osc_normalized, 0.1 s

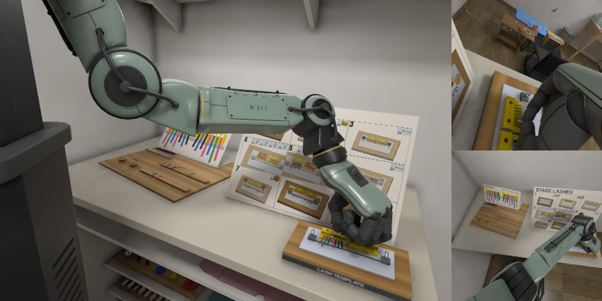R 95 -557 44, 1 2 -100, -80 -60 -2, 0, tips 22 47 129, 25 64 130, 8 53 80, -13 50 72. Base. Camera -353 -259 384, 94 -8 -32, -8 -100 3

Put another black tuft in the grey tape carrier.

[-0.001, -0.001, -0.020, 0.000, 0.000, 0.000, 1.00, 0.000, 0.000, 0.000, 0.000, 0.000, 0.000, 0.000, 0.000, 0.000, 0.000, 0.000, 0.000, 0.000, 0.000, 0.000]
